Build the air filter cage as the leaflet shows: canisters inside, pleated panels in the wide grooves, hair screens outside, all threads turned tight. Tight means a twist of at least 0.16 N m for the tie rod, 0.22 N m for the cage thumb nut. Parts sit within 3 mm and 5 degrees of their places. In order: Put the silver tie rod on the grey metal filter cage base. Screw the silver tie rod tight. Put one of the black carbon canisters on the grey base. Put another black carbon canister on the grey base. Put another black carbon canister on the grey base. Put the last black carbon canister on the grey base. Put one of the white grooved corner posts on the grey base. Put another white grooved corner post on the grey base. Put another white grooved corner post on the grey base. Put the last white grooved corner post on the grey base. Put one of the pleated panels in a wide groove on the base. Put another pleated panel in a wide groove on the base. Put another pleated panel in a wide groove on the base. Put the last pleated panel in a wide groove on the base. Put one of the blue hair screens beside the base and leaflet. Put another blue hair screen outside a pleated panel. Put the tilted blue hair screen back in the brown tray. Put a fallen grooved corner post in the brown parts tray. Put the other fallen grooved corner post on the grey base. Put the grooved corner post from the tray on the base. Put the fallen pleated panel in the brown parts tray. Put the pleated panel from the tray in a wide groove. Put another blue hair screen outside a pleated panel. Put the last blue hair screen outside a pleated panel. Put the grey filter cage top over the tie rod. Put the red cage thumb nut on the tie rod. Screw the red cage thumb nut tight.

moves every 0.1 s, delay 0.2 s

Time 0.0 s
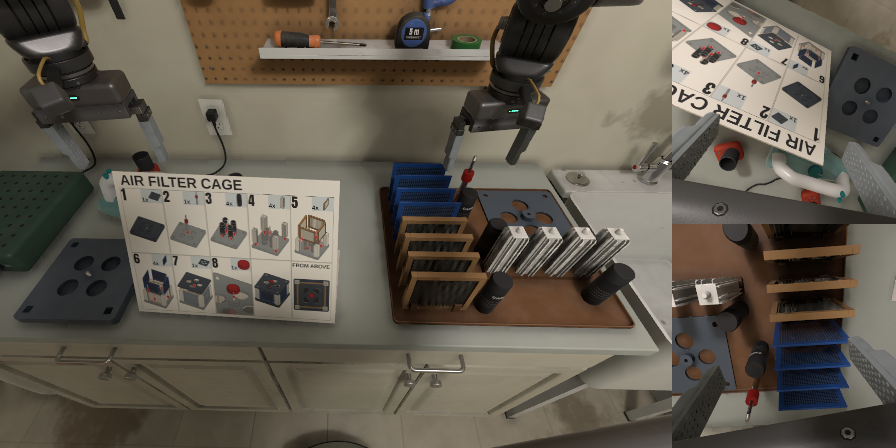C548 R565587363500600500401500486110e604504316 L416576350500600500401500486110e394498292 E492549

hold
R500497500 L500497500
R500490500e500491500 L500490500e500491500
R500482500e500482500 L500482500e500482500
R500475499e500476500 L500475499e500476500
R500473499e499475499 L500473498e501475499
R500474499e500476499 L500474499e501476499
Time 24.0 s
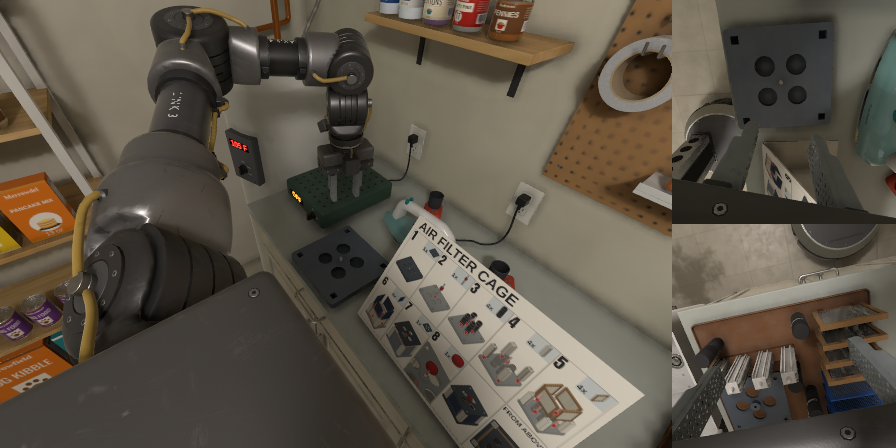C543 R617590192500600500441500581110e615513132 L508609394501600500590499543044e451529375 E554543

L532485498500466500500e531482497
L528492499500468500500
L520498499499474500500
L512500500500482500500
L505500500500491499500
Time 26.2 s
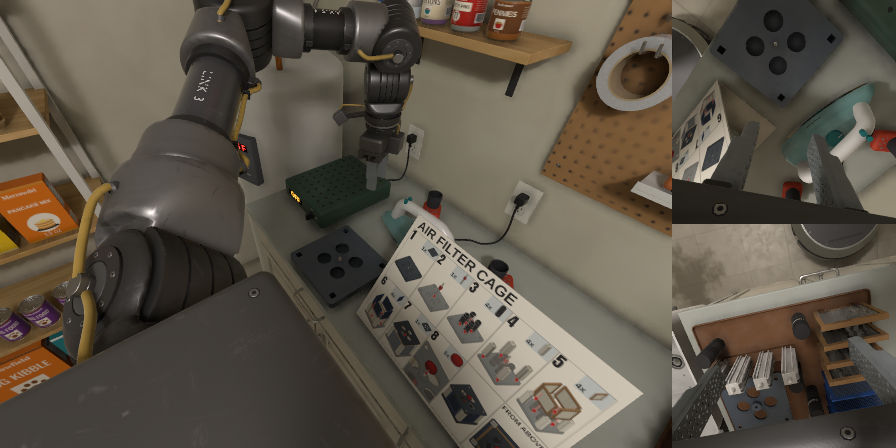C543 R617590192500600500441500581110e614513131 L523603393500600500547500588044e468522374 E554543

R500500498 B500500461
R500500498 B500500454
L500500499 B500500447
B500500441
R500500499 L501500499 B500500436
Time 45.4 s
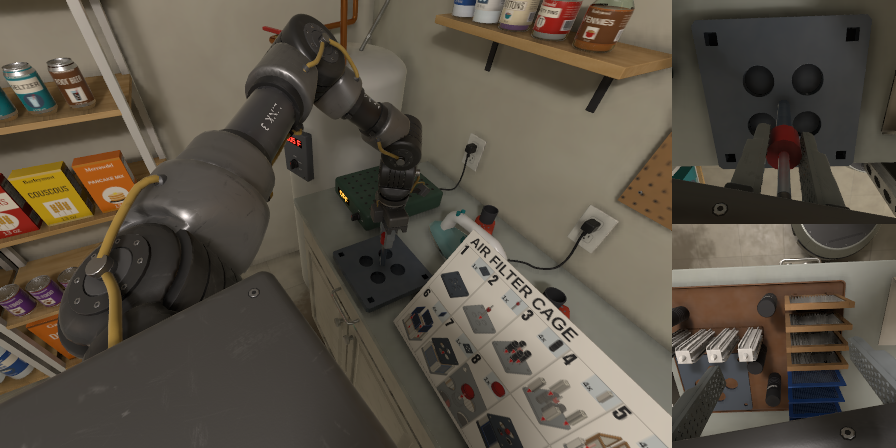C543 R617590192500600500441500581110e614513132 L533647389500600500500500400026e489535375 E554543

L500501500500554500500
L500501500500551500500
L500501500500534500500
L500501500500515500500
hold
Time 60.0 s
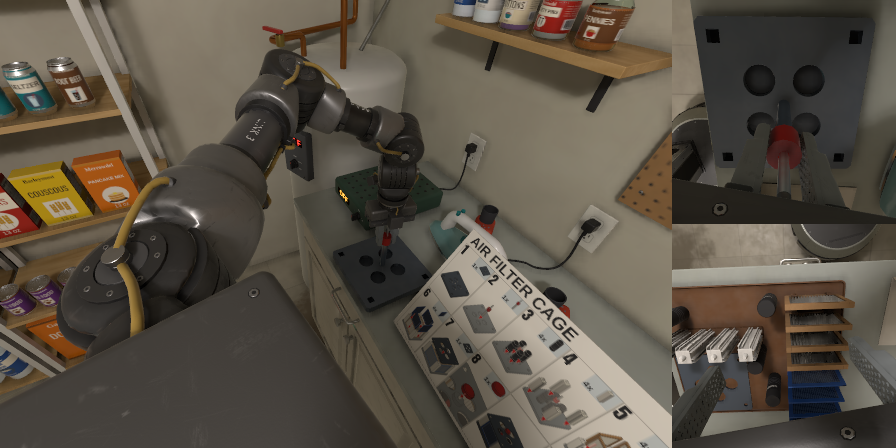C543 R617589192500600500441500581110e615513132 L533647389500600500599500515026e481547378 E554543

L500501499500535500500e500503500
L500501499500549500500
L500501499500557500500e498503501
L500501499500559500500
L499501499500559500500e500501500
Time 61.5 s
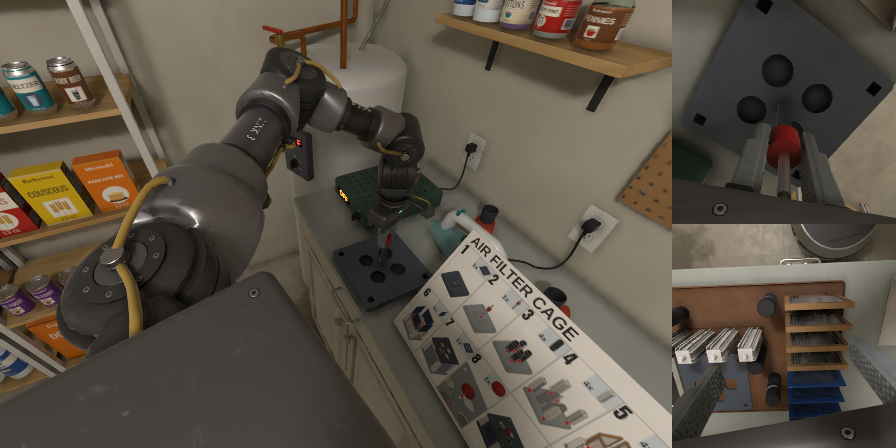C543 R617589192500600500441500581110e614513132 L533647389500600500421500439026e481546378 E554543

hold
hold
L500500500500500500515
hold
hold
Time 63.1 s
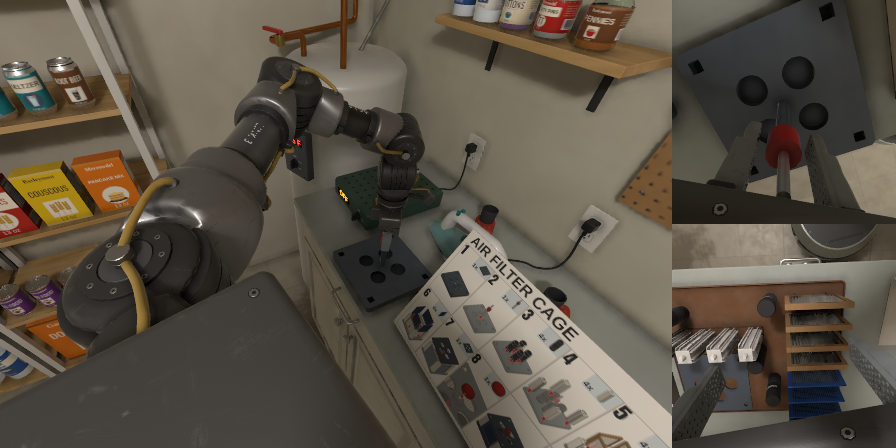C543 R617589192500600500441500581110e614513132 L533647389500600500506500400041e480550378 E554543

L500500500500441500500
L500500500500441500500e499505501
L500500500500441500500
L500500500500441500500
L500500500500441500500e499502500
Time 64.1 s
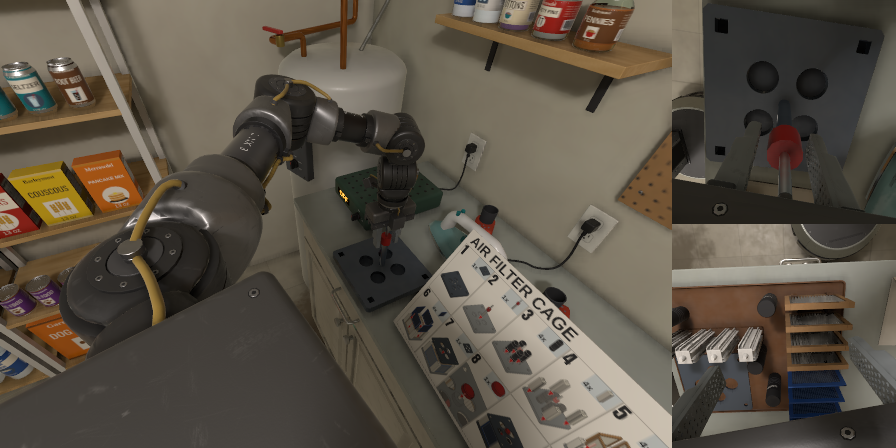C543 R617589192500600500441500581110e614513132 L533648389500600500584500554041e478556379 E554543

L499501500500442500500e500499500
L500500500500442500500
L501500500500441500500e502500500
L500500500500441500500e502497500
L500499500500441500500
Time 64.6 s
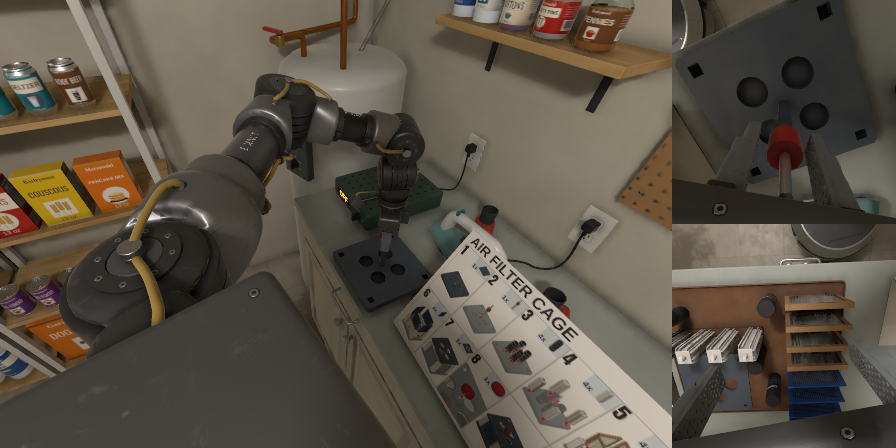C543 R617590192500600500441500581110e615513132 L533648389500600500497500600041e478556379 E554543

L500500499499442500500e500501500
L499500500500453500500e501498501
L500499500500475500500
hold
L500500500
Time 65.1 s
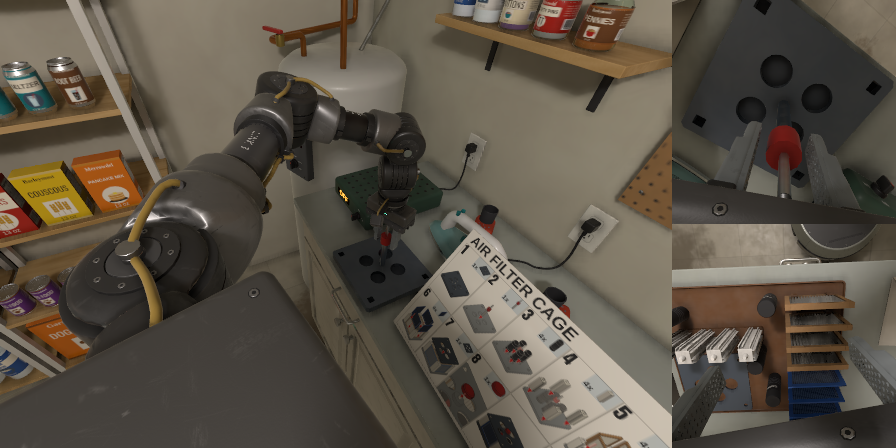C543 R617589192500600500441500581110e614513132 L533647389500600500424500565041e478554379 E554543

L500501500500501500474
hold
hold
hold
hold
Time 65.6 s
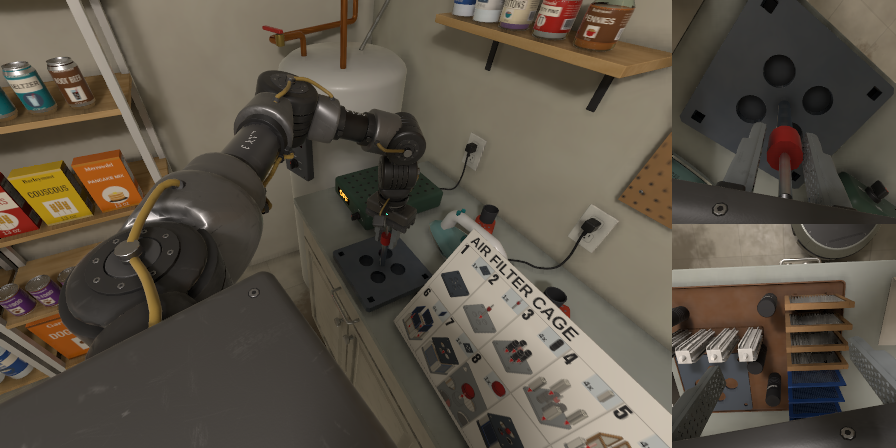C543 R617589192500600500441500581110e614513132 L533647389500600500424500565026e478555379 E554543

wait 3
L500500500500523500500
L500500500500546500500
L500500500500558500500e503491499
L500500500500558500500
L500500499500559500500
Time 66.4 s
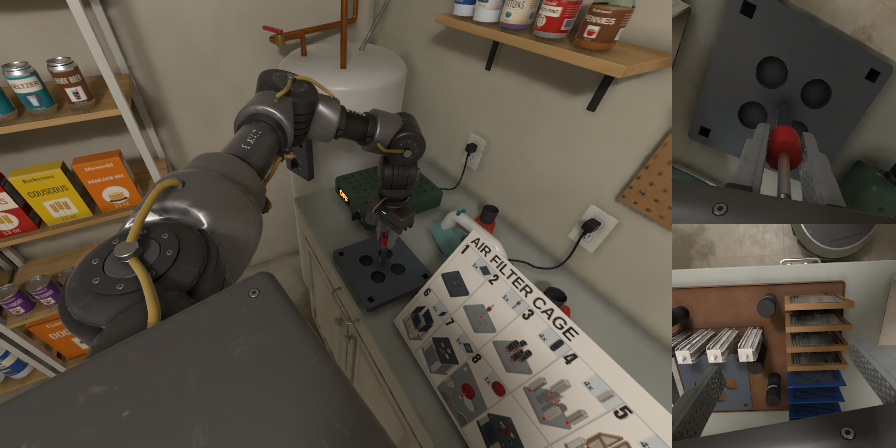C543 R617589192500600500441500581110e614513132 L533647389500600500456500590026e479553379 E554543

L500500499500559500500
L500500499500559500500e502490500
L500500499500559500500
L500500499500559500500
L500500499500559500500
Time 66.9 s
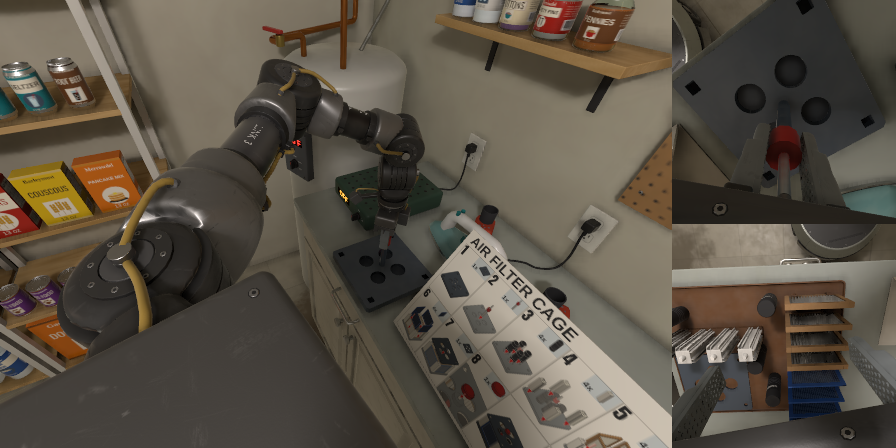C543 R617590192500600500441500581110e615513132 L533648389500600500555500584026e481549378 E554543

L500499499500558500500
L500499499500558500500e500499500
L500499499500558500500
L500499499500559500500e500500500
L500499499500560500500e500501500
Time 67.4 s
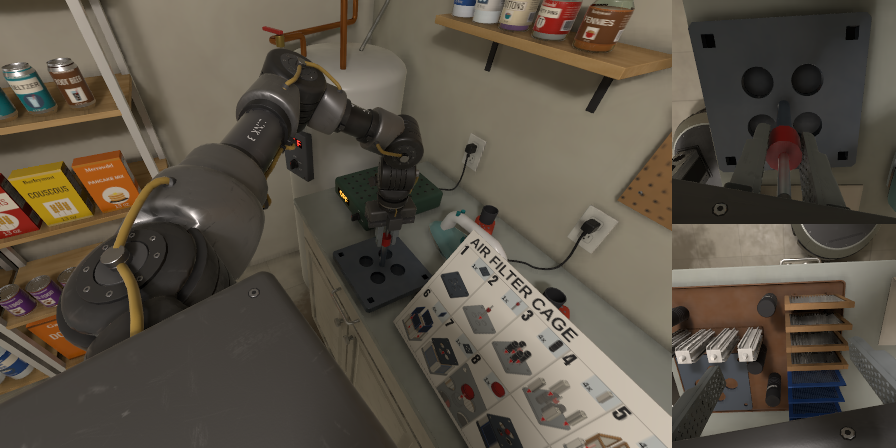C543 R617590192500600500441500581110e614513132 L533648389500600500600500496026e481547378 E554543

L499499499500559500500
L499499499500559500500e499502500
L499499499500559500500
L499499499500559500500
L499499499500558500500e500502500
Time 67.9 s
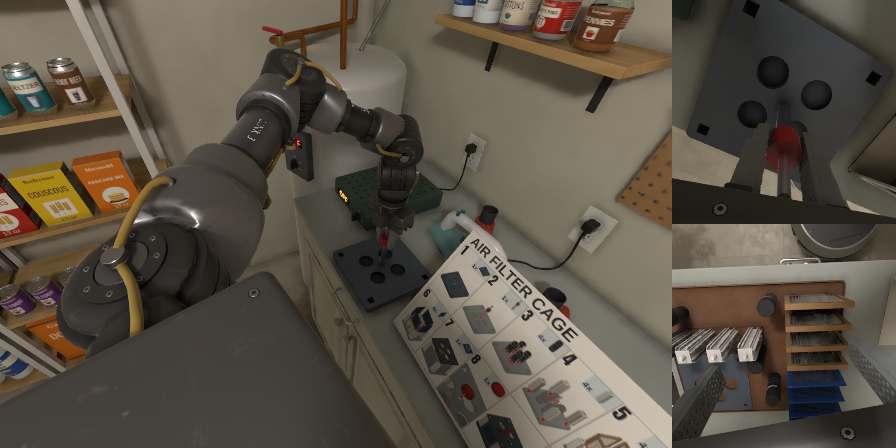C543 R617589192500600500441500581110e614513131 L533648389500600500547500412026e481547378 E554543

L499499499500559500500
L499499499500559500500e500501500
L499499499500558500500
L499499500500555500500
L500499500500536500500
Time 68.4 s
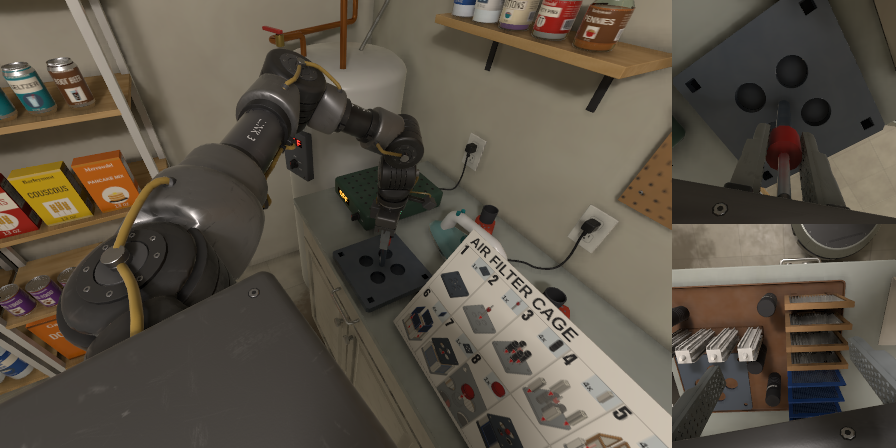C543 R617590192500600500441500581110e614513132 L533648389500600500448500415026e481547378 E554543

L500499500500515500500
hold
hold
hold
hold
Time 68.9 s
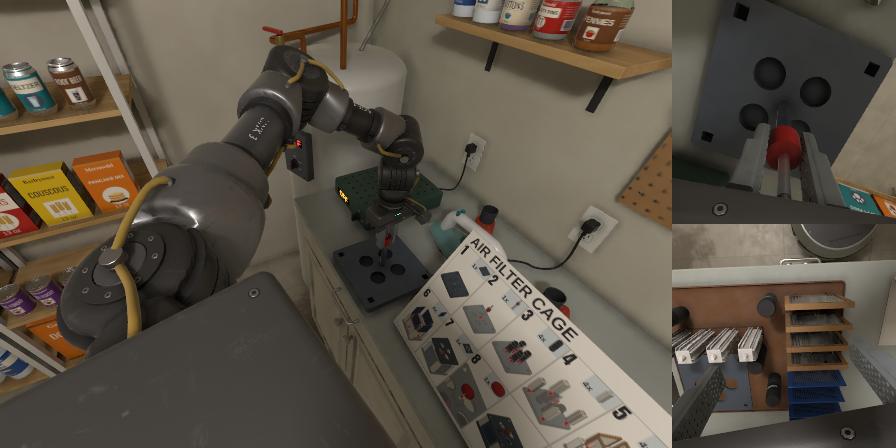C543 R617590192500600500441500581110e614513132 L533648389500600500417500444026e482546378 E554543

L499498500
hold
hold
L499498500500500500514
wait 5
L501501500500487500500
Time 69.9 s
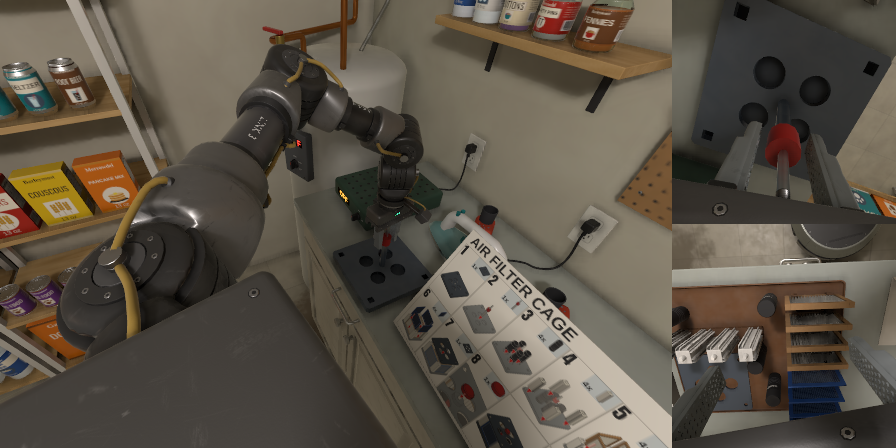C543 R617590192500600500441500581110e615513132 L533648389500600500417500444040e482546378 E554543

L500500499500465500500
L499500500500449500500
L500500500500442500500
L500500500500442500500
L500500500500441500500
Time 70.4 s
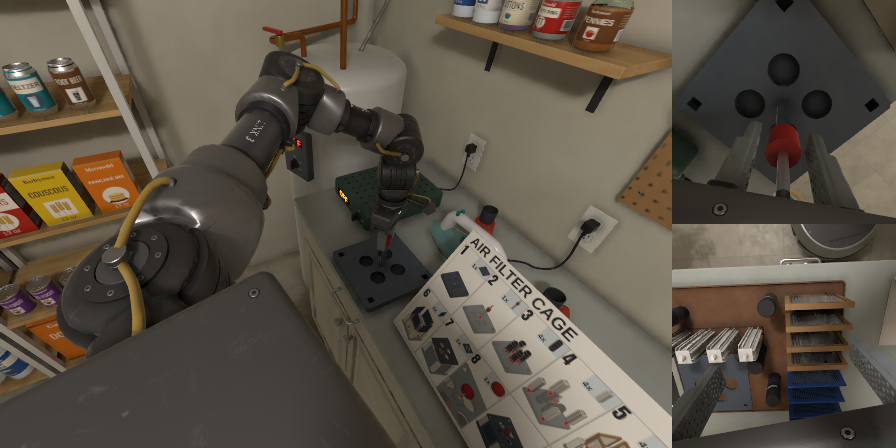C543 R617590192500600500441500581110e615513132 L533648389500600500465500406040e480549378 E554543

L500500500500441500500
L500500499500442500500
L500500499500441500500e498506501
L500500500500442500500
L500500500500442500500
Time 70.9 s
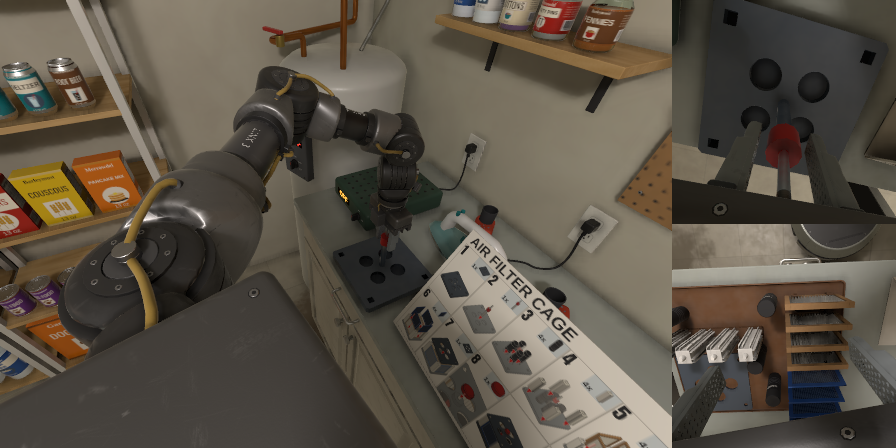C543 R617590192500600500441500581110e615513132 L533648389500600500563500423040e478554379 E554543

L500500500500441500500
L500500500500441500500e500500500
L499500500500441500500
L500499500500442500500e501502501
L500500500499441500500e502499501
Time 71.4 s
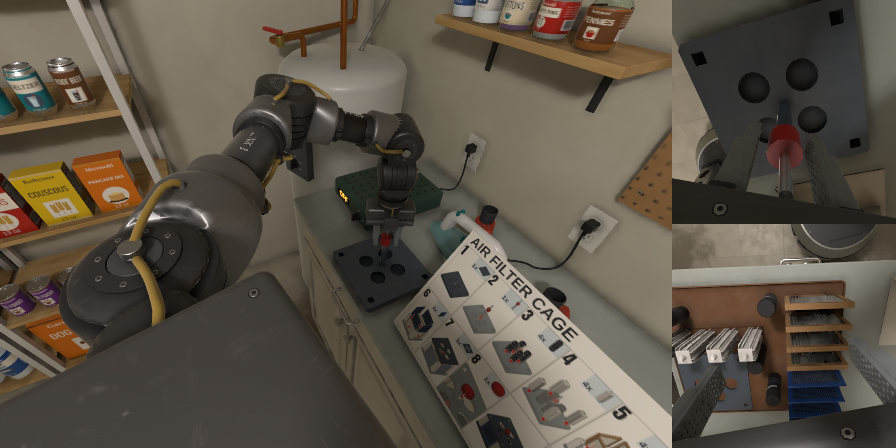C543 R617590192500600500441500581110e615513132 L533648389500600500599499515040e478556379 E554543

L501500500500442500500
L500500500500442500500e500500500
L499501499500441500500e501499501
L500499500500441500500
L500499500500441500500e502500501
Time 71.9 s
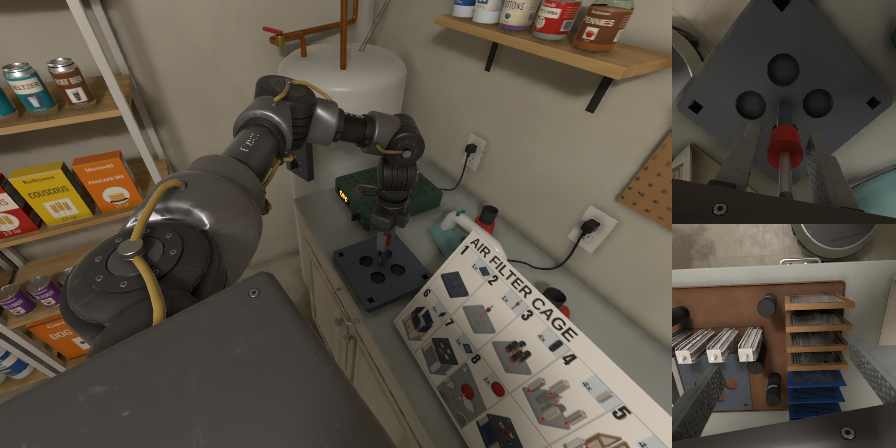C543 R617590192500600500441500581110e615513132 L533648389500600500538500593040e478556379 E554543

L499500500500441500500e500499500
L500500500500441500500
L500500500499442500500e501498500
L500500500500454500500
L500499500500476500500
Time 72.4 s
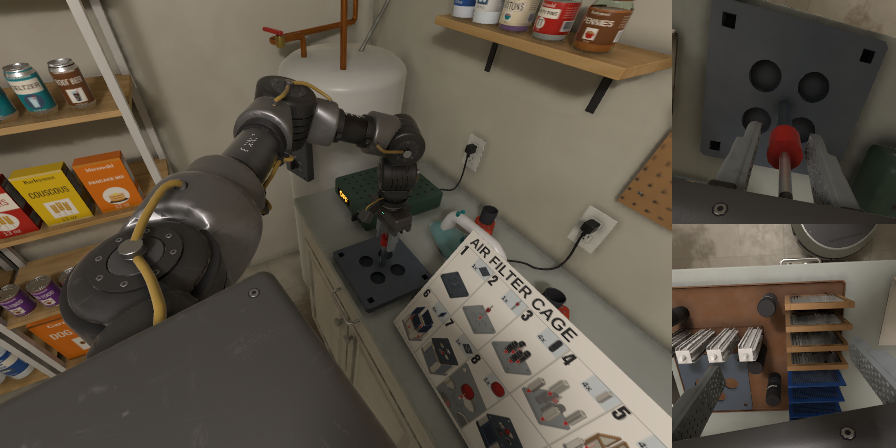C543 R617590192500600500441500581110e615513132 L533648389500600500439500579040e478556379 E554543

hold
hold
L499501500500500500475
hold
hold
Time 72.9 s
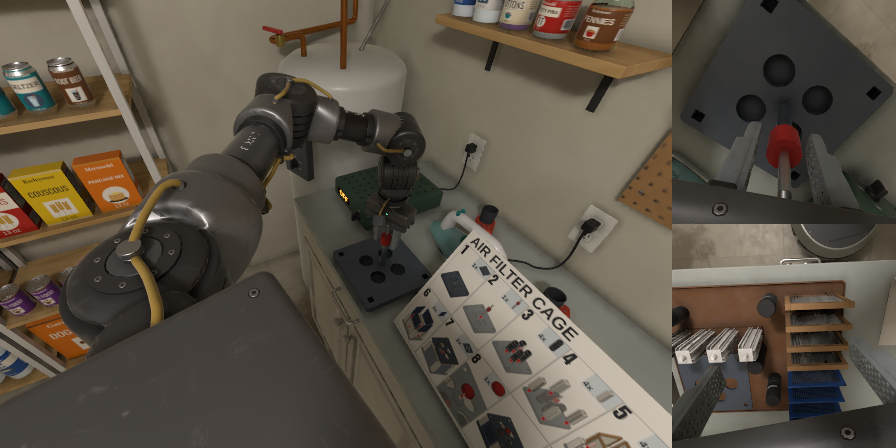C543 R617589192500600500441500581110e614513132 L533648389500600500424500565040e478555379 E554543

hold
hold
L500500500
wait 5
L500501500
hold
hold
L500501500500523500500e502494500
L500501500500546500500
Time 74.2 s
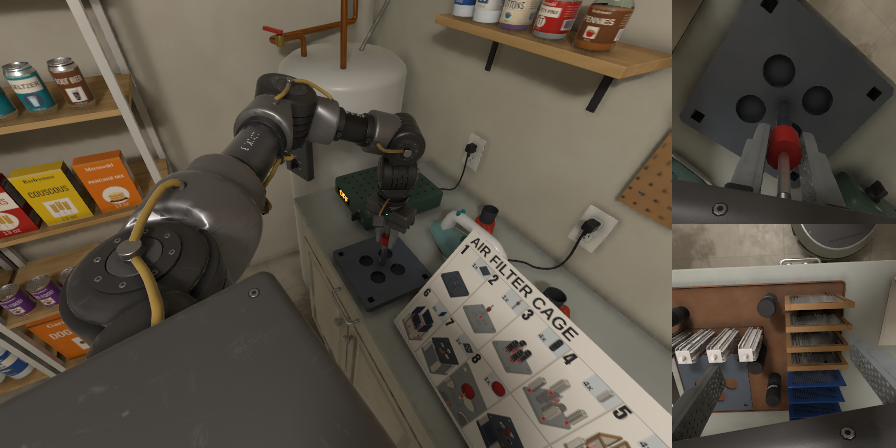C543 R617589192500600500441500581110e614513132 L533648389500600500424500565026e478556379 E554543

L500501500500558500500
L500501500500558500500
L500501500500559500500e503491500
L500501500500557500500
L500501499500544500500
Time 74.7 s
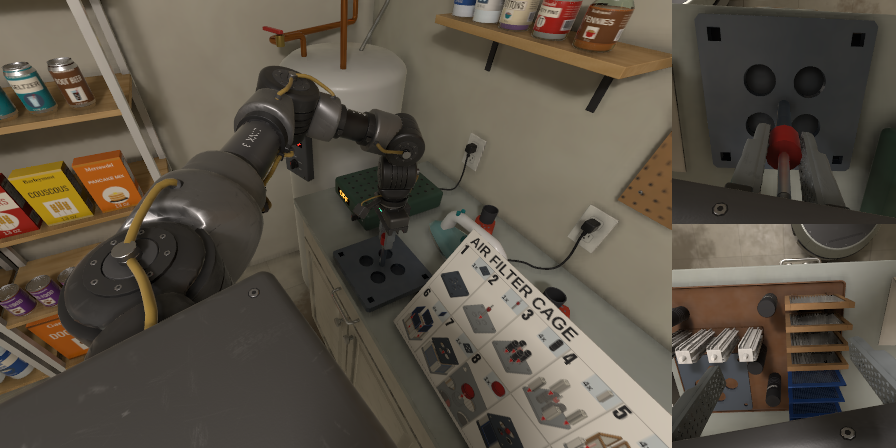C543 R617589192500600500441500581110e615513132 L533648389500600500495500600026e479552379 E554543

L500501499500529500500
L500500499500521500500
L500500499500520500500
L500500499500520500500
L500500499500522500500e503496499
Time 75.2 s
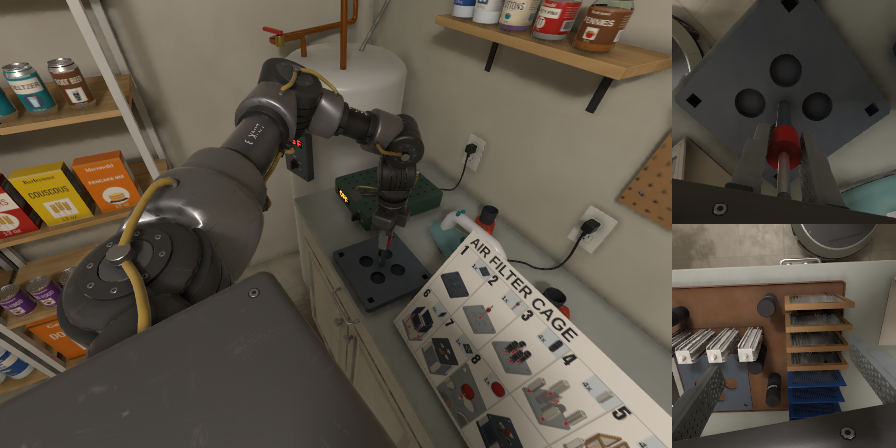C543 R617590192500600500441500581110e615513132 L533648389500600500555500583026e480550378 E554543

L500500499500534500500
L500500499500548500500
L500500499500557500500
L500500499500559500500e500499500
L500500499500559500500e500503500
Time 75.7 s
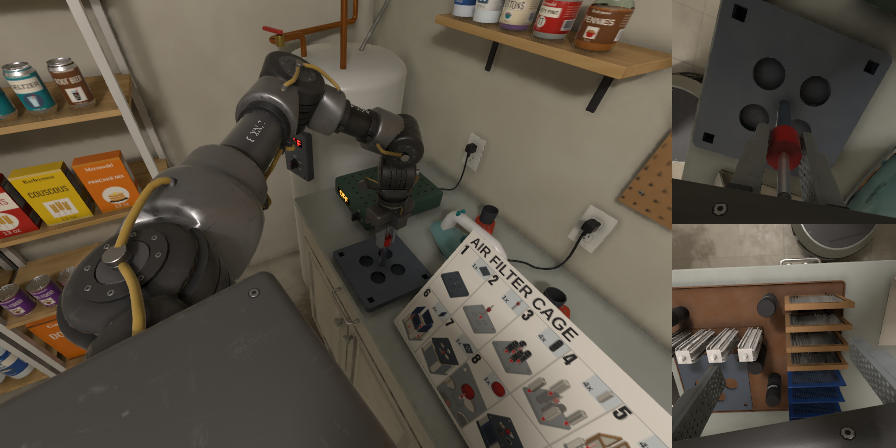C543 R617589192500600500441500581110e614513132 L533648389500600500593500537026e481547378 E554543

L500500499500559500500
L500500499500559500500e500502500
L500500499500559500500
L499500499500558500500e500500500
L499500499500559500500
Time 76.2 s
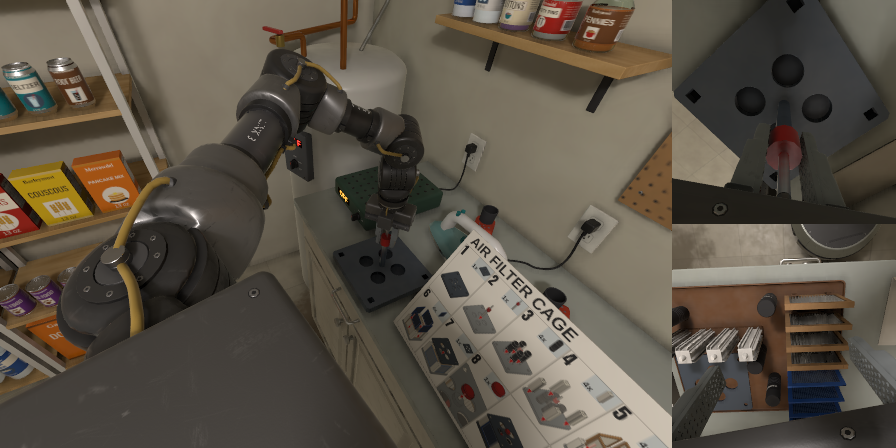C543 R617589192500600500441500581110e614513132 L533648389500600500579500438026e481547378 E554543

L499500499500559500500e500499500
L499500499500559500500e499504500
L499500499500559500500
L499500500500559500500e500501500
L499500500500559500500
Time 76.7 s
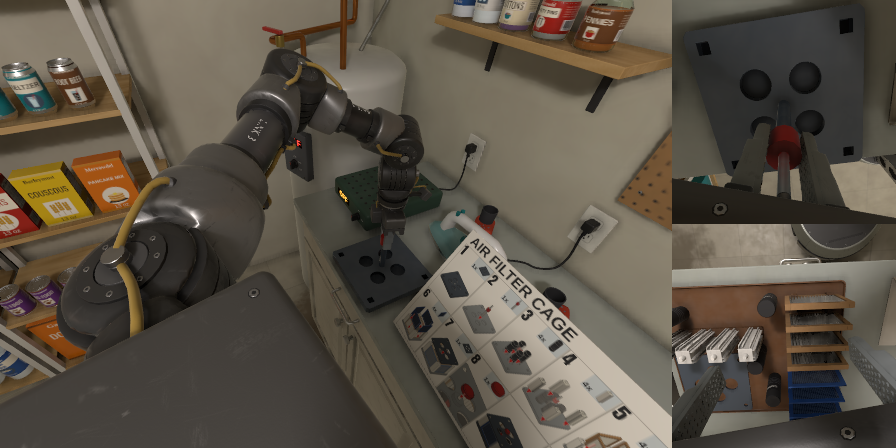C543 R617589192500600500441500581110e614513132 L533648389500600500487500401026e481547378 E554543

L499500500500555500500
L499500500500536500500
hold
hold
L499500500500500500500
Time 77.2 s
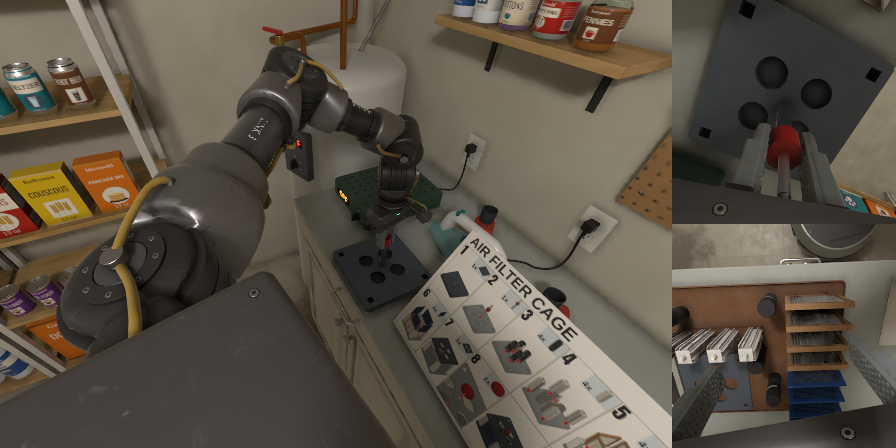C543 R617590192500600500441500581110e614513132 L533648389500600500418500443026e482546378 E554543

hold
L499500500500500500514
hold
hold
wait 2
L501500500
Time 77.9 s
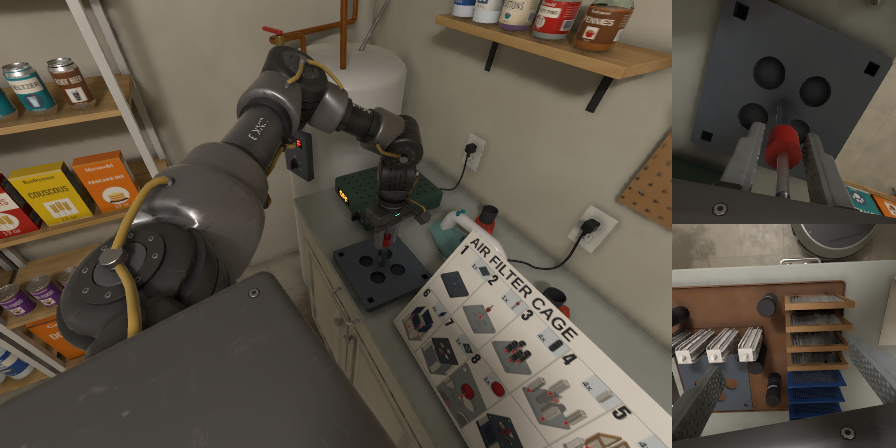C543 R617590192500600500441500581110e615513132 L533648389500600500417500444040e482546378 E554543

L501500500500488500500
L501500500500466500500
L500500500500448500500
L500500499500442500500
L499500500500441500500
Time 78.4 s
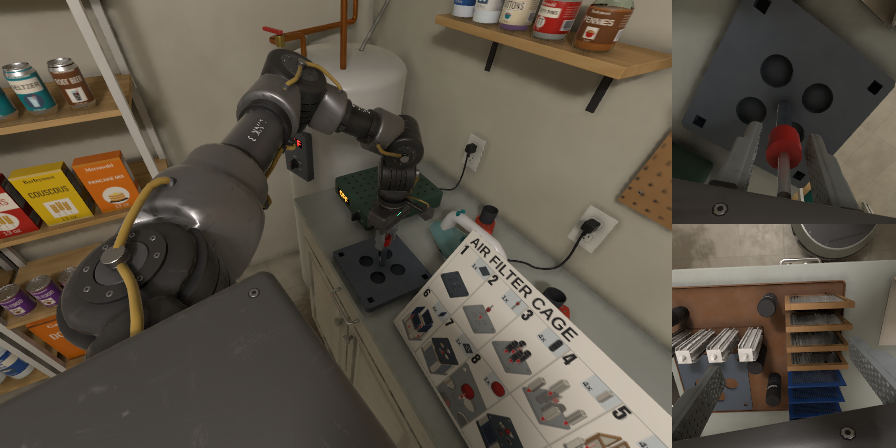C543 R617590192500600500441500581110e614513132 L533648389500600500446500416040e481548378 E554543

L499500500500442500500
L500500500500442500500
L501500500500441500500
L500500500500441500500e498505500
L500500500500442500500
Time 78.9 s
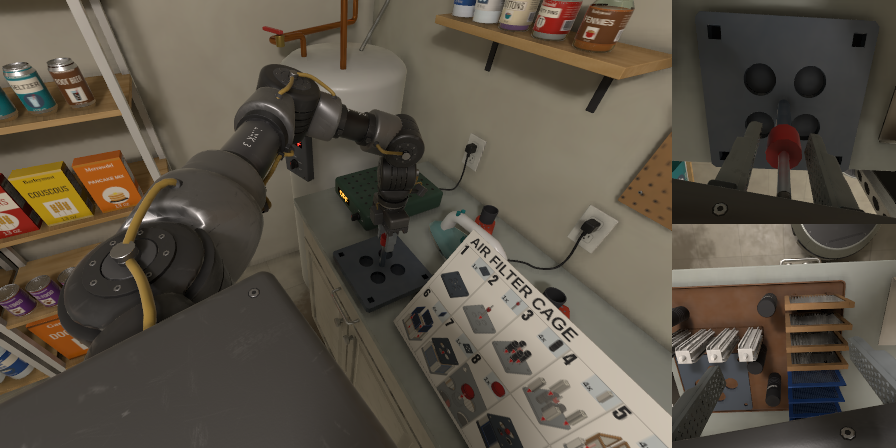C543 R617590192500600500441500581110e615513132 L533648389500600500546500411040e479553379 E554543

L500500500500442500500
L499500500500441500500
L499500499500441500500e499504501
L500500500500442500500e502498501
L500500500500442500500
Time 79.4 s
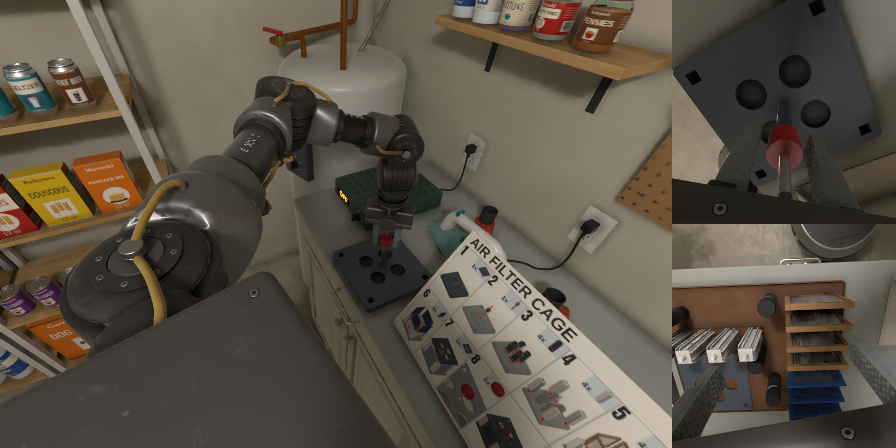C543 R617590192500600500441500581110e615513132 L533649389500600500600500494040e478557379 E554543

L501499500500441500500e501499500
L500500500500441500500
L501499500500442500500e501501500
L499500500500441500500e502497501
L500500500500441500500
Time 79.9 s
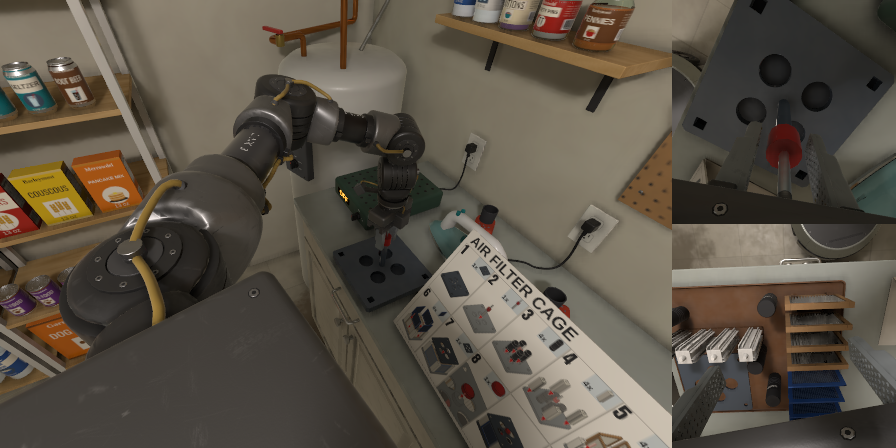C543 R617589192500600500441500581110e614513132 L533648389500600500556500583040e478556379 E554543

L500500499500442500500e500503500
L499501499499442500500e500499500
L500500500500441500500
L500500500500441500500e500500500
L500500500500454500500e501497500
